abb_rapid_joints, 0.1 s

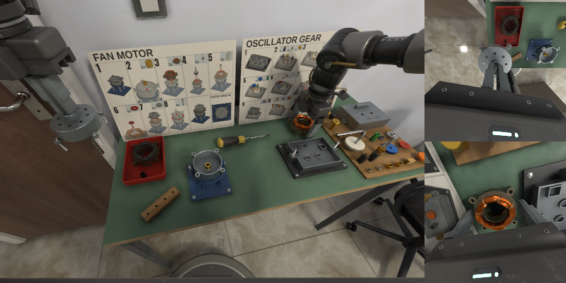R joints 108 29 -131 75 -63 23 -147, 617 -345 28, 0 0 -100, -97 -22 0, 98. L joints 156 37 -122 124 -72 48 -11, 387 270 302, 0 0 -100, -2 -100 0, 7. Torso joints 617. Base. Head 0 50. Camera 127 0 509, 64 0 -77, 0 -100 0
T_ROB_R: MoveAbsJ [108.4,29.1,-130.5,75.3,-63.3,23.2,-147.0], vmax, fine, tool0;
T_ROB_R: g_MoveTo 97.7;
T_ROB_L: MoveAbsJ [155.7,36.5,-122.3,123.5,-71.7,47.7,-11.4], vmax, fine, tool0;
T_ROB_L: g_MoveTo 7.4;
Set_torso [617.1];
Set_base [0.0,0.0,0.0];
Set_head [-0.1,50.0];

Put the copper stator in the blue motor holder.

T_ROB_R: MoveAbsJ [108.4,29.2,-130.6,75.2,-63.3,23.2,-147.1], vmax, fine, tool0;
T_ROB_R: g_MoveTo 57.7;
T_ROB_L: MoveAbsJ [155.8,36.5,-122.2,123.4,-71.8,47.9,-11.5], vmax, fine, tool0;
T_ROB_L: g_MoveTo 0.0;
